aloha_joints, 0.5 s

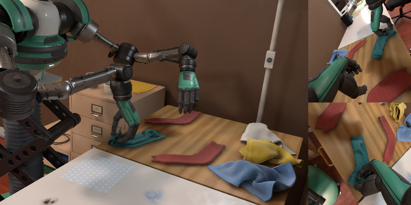R joints 64 42 -71 114 57 -91 58, 409 -95 207, -48 -7 -87, 87 11 -49, 14, tips 15 33 125, 21 62 126, 4 62 125, -13 61 122, -28 64 109. L joints 59 28 -37 78 74 -81 -48, 586 113 262, 1 0 -100, -24 97 0, 42, tips 15 -18 124, 21 -75 125, 4 -75 126, -13 -76 122, -27 -78 109. Torso joints 200. Base. Camera 748 -1023 670, -22 92 -33, 97 25 7
[1.025, 0.481, -0.650, 1.361, 1.286, -1.414, -0.833, 0.44, 0.015, -0.018, 0.124, 0.021, -0.075, 0.125, 0.004, -0.075, 0.126, -0.013, -0.076, 0.122, -0.027, -0.078, 0.109, 1.123, 0.741, -1.234, 1.988, 0.998, -1.580, 1.015, 0.15, 0.015, 0.033, 0.125, 0.021, 0.062, 0.126, 0.004, 0.062, 0.125, -0.013, 0.061, 0.122, -0.028, 0.064, 0.109, 0.200, 0.000, 0.000, 0.000]

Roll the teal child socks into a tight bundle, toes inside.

[1.026, 0.481, -0.649, 1.361, 1.286, -1.414, -0.833, 0.44, 0.015, -0.018, 0.124, 0.021, -0.076, 0.125, 0.004, -0.075, 0.126, -0.013, -0.076, 0.122, -0.027, -0.078, 0.109, 1.102, 0.785, -1.240, 2.073, 0.928, -1.548, 1.058, 0.29, 0.015, 0.027, 0.124, 0.021, 0.069, 0.125, 0.004, 0.071, 0.125, -0.013, 0.067, 0.122, -0.028, 0.069, 0.109, 0.200, 0.000, 0.000, 0.000]
